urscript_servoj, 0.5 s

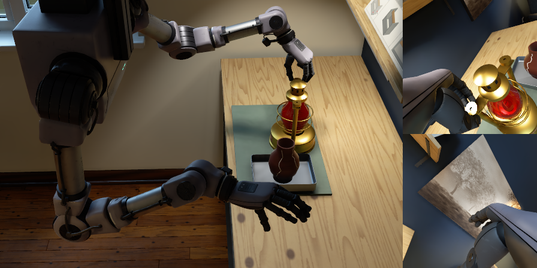R joints -11 2 130 156 42 -163, 505 -221 301, 65 -25 -72, 72 -12 69, 96, tips 15 -12 123, 26 105 124, 5 106 125, -16 106 122, -40 102 103. L joints 23 40 81 57 -75 -31, 555 496 231, -1 0 -100, -90 43 1, 23, tips 16 -28 124, 22 -66 126, 5 -67 125, -12 -41 57, -27 -39 52. Torso joints 571. Base. Camera 430 -1086 1230, -10 78 -62, 99 11 -2
servoj([-0.1914, 0.0408, 2.2756, 2.7213, 0.7377, -2.8372]) # right
rq_move(0) # right
set_thumb([0.015, -0.012, 0.123]) # right
set_index([0.026, 0.105, 0.124]) # right
set_middle([0.005, 0.106, 0.125]) # right
set_ring([-0.016, 0.106, 0.122]) # right
set_little([-0.040, 0.102, 0.103]) # right
servoj([0.3998, 0.7029, 1.4152, 1.0017, -1.3049, -0.5469]) # left
rq_move(193) # left
set_thumb([0.016, -0.028, 0.124]) # left
set_index([0.022, -0.066, 0.126]) # left
set_middle([0.005, -0.067, 0.125]) # left
set_ring([-0.012, -0.041, 0.057]) # left
set_little([-0.027, -0.039, 0.052]) # left
set_torso([0.571])
set_base([0.000, 0.000, 0.0000])

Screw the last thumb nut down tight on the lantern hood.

servoj([-0.1915, 0.0388, 2.2752, 2.7204, 0.7366, -2.8383]) # right
servoj([0.3420, 0.4406, 1.5511, 0.0491, -1.3757, 0.6501]) # left
rq_move(178) # left
set_thumb([0.016, -0.025, 0.124]) # left
set_index([0.022, -0.069, 0.126]) # left
set_middle([0.005, -0.068, 0.125]) # left
set_ring([-0.012, -0.041, 0.061]) # left
set_little([-0.027, -0.038, 0.055]) # left
